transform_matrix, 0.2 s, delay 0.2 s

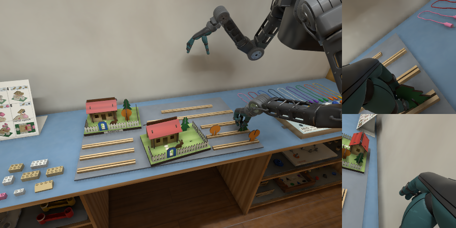R 459 -160 356, 0 0 -100, 100 0 0, 96, tips 15 -12 123, 21 106 124, 4 106 125, -13 107 122. L 165 102 68, 0 0 -100, -48 88 0, 1, tips 20 -42 124, 22 -56 124, 4 -60 126, -10 -40 67. Base. Camera 310 996 705, 21 -80 -57, -96 -26 0
right matrix: 0.000 1.000 0.000 0.459 1.000 0.000 0.000 -0.160 0.000 0.000 -1.000 0.356; gripper: 0.096; thumb: 0.015 -0.012 0.123; index: 0.021 0.106 0.124; middle: 0.004 0.106 0.125; ring: -0.013 0.107 0.122
left matrix: -0.876 -0.483 0.004 0.165 -0.483 0.876 0.002 0.102 -0.004 0.000 -1.000 0.068; gripper: 0.001; thumb: 0.020 -0.042 0.124; index: 0.022 -0.056 0.124; middle: 0.004 -0.060 0.126; ring: -0.010 -0.040 0.067
base: 0.000 0.000 0.000

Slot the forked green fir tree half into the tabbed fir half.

left matrix: -0.880 -0.475 0.004 0.166 -0.475 0.880 0.002 0.102 -0.004 0.000 -1.000 0.085; gripper: 0.000; thumb: 0.022 -0.054 0.119; index: 0.021 -0.048 0.121; middle: 0.004 -0.060 0.125; ring: -0.010 -0.040 0.066
